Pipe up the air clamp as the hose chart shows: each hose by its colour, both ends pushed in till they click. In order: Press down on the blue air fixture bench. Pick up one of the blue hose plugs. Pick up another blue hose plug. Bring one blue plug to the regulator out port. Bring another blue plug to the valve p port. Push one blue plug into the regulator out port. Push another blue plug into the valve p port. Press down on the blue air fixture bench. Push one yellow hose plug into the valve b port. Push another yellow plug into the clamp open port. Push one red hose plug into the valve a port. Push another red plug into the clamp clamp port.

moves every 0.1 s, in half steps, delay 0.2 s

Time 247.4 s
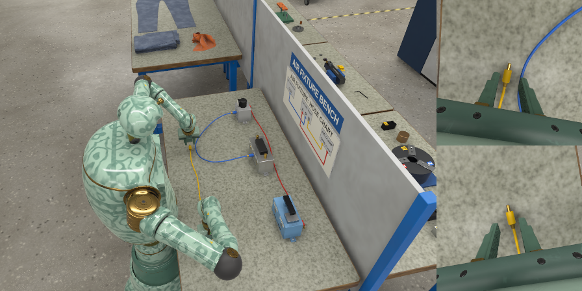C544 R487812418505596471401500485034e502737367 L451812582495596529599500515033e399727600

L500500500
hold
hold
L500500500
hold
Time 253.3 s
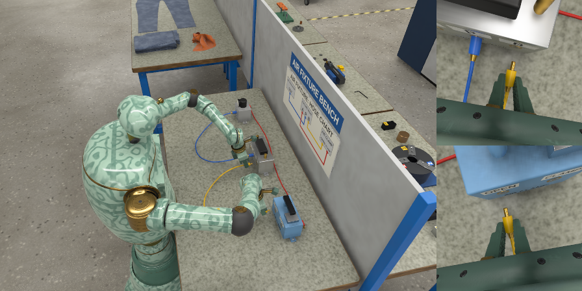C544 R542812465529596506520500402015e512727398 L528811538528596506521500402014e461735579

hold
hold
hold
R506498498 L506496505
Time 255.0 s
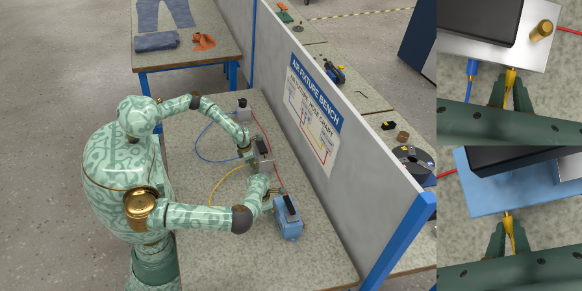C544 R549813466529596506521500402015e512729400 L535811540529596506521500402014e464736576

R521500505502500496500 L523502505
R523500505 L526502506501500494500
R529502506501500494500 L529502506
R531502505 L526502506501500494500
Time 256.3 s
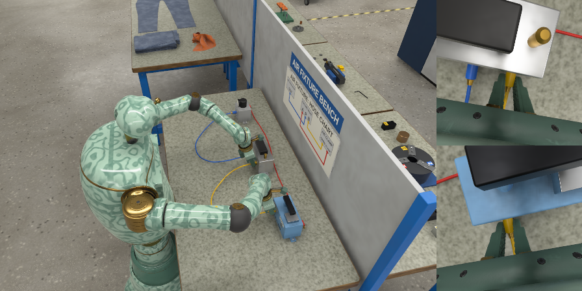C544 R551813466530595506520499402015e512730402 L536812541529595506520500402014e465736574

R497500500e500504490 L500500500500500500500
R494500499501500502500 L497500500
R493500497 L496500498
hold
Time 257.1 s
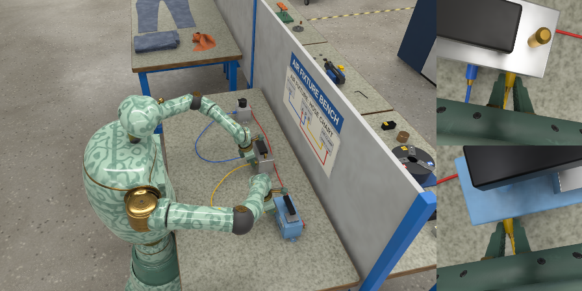C544 R551813466529595507520500402015e512730400 L536811541529595506521500402014e464736576

R483474497 L490486497
R476456490500502500500 L486478498
R473440475500506500500 L483466497
R471438449500514500500 L484456502498496501500e492470513
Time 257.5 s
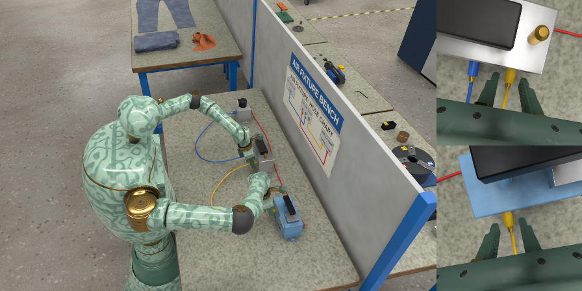C544 R549809466529596506520500402034e512728399 L535810540529596506521500402034e464735576

R473442424500522500500 L485450506500492503500
R477450409500528500500 L489448513500486503500
R478458400500530500500 L494450519498482501500
R479460397500532500500 L497452527498478501500
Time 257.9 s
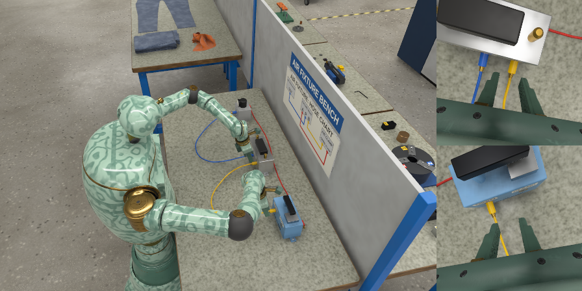C544 R543796453530595503509500400034e511718388 L532800541528596507525500403034e462729579

R477460399498532501500 L496454530498476501500
R478460400498532501500 L499454533497474502500
R478462400500532500500 L501456533497474502500
R481466408500530500500 L501460529498476501500
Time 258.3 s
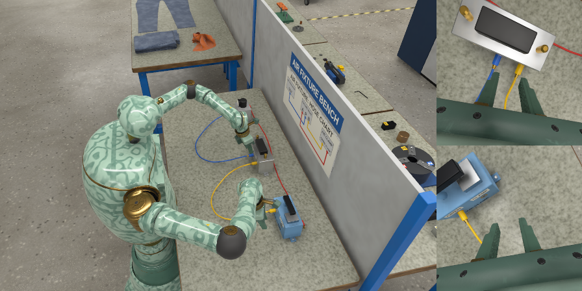C544 R539788432530595496486500401034e504712370 L531790547526596510540498409034e460724582

R483468417498526501500 L501464526500478503500
R485474434498520501500 L501470522500482503500
R489480449497516500500 L500478517498486501500
R494490470 L500488510500492500500
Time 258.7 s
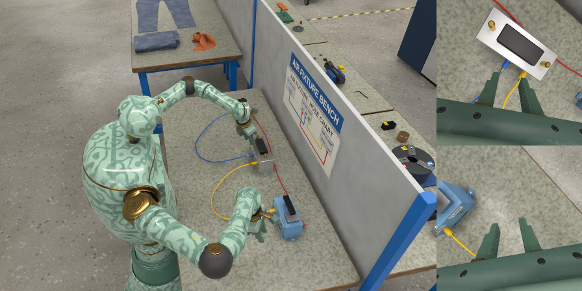C544 R535780414529595490466501406034e494709355 L532782553523597512556498417034e458719583

hold
hold
hold
B500501500
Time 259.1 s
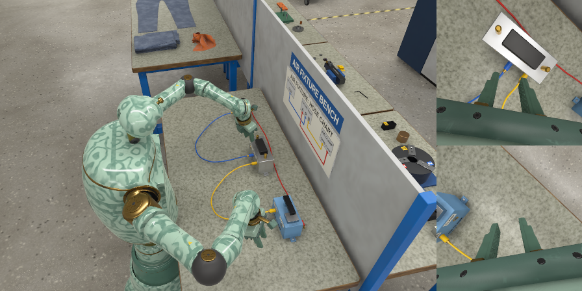C544 R534778409529595488461500408034e490709350 L532780555522597513560498420034e458717583

B500506498
B500513496
B499520495
B499527494
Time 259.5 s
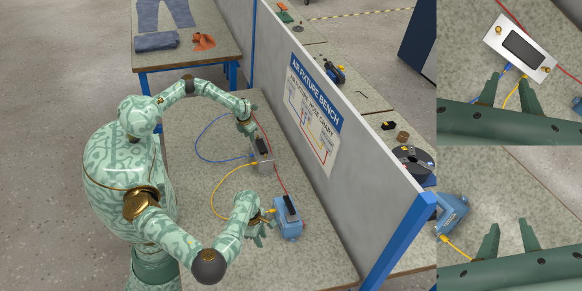C544 R534779409529595488461500408034e490709351 L532780555522597514559498420034e458717584

B499533491
B499538489
B499543489
B499548488
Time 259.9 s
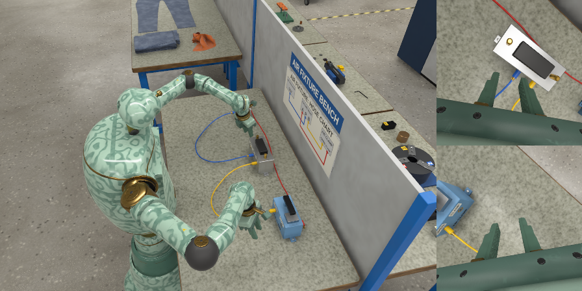C544 R529779419528595487459500409034e485709361 L531780565522597513558498418034e458717593

B499552486
B498556485
B498558485
B499559485
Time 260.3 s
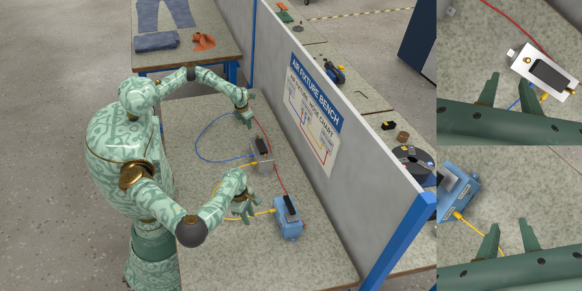C544 R523779435528595486456500410034e477709377 L530780581523597512554498416034e458717611

B499560484
B499559484
B499558485
R499498498 B498557485
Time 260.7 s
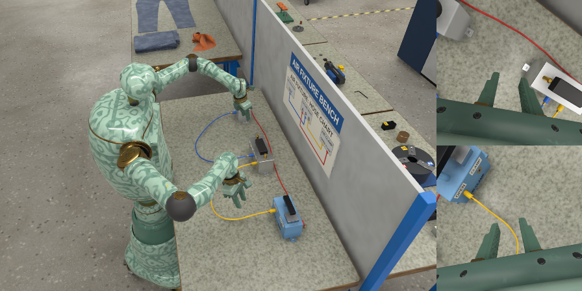C544 R516779455527595485451500413034e467709399 L530780600523597511550498414034e460717633

B498554486
B499550487
B499546488
B499542489
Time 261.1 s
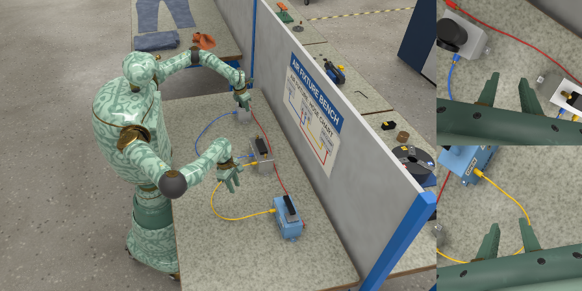C544 R510778474527595483448500415034e459709420 L530780618524597510547498412034e462717655

B499536491
B499530492
B499523494
B499517496
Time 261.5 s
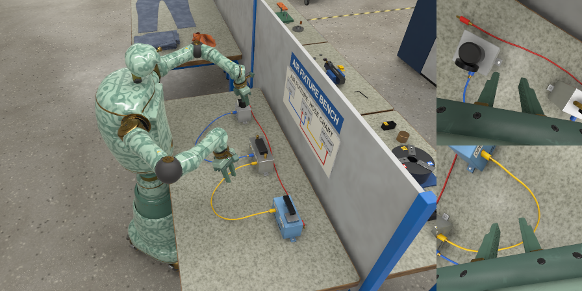C544 R507778487526595482445500416034e453709436 L531780631524597509544497410034e464717671

B500510497
hold
hold
hold
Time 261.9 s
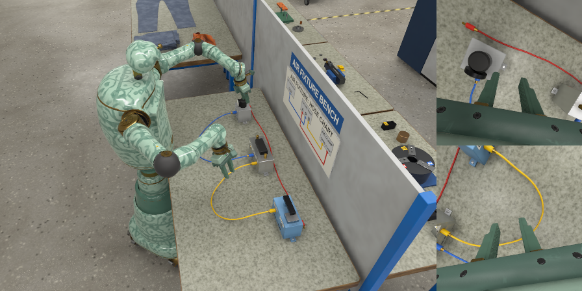C544 R505778492526595482444500417034e451709443 L532780636524597509543497410034e465717677

hold
hold
hold
hold
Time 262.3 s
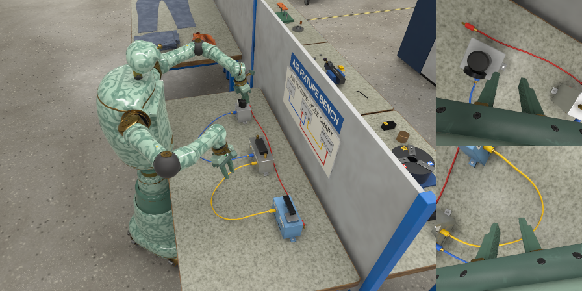C544 R505778492526595482444500417034e451709443 L532780635524597509543498410034e465717677

L504496519498486501503
L507492541497470502500
L510490559497458502500
L512488570498450504500
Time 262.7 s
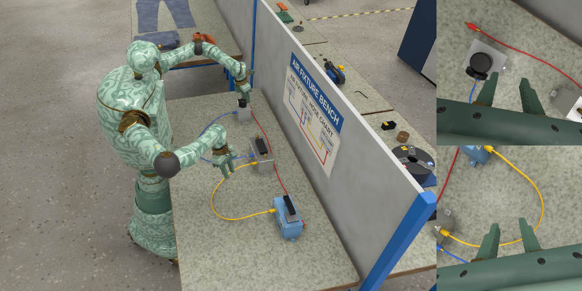C544 R506778491526595482444500417034e451709443 L532779638523597510549497413037e465717677

L515488573496448505500
R499500498 L514488571495446503500
L514486571497446502500
R497498500 L514488571498446504500
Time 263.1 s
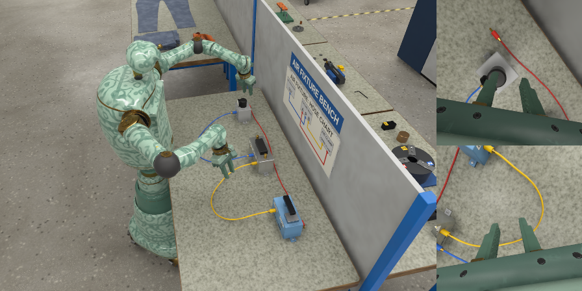C544 R506778491526595482444500417034e451709443 L535777653515598514577497436037e464715679

L514498568496446505500
R499500498 L512512565495448503500
R499500498 L510544552497454502500
R497500500 L507576537500460503500
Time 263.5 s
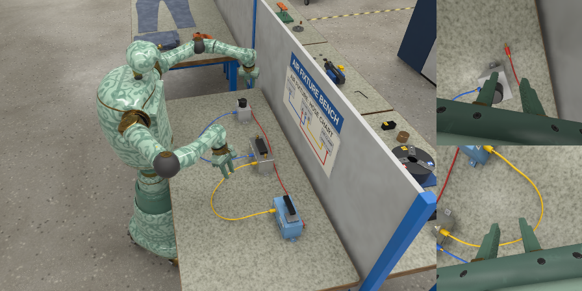C544 R505778491526595482444500417034e451709443 L538776668506599515596498473037e465715677

L502600520500468503500
L501606509500478500500
R499498498500502500500 L500598503499488498500
R497498500 L499586498499496498500
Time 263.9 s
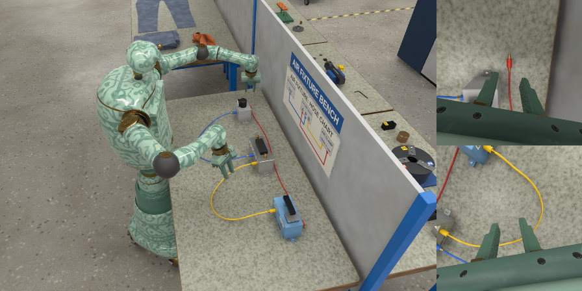C544 R505778491526595482444500417034e450709443 L539793675499599514600501500037e469722673

L499570498
L499554498502500499500
L499530498
R499500498
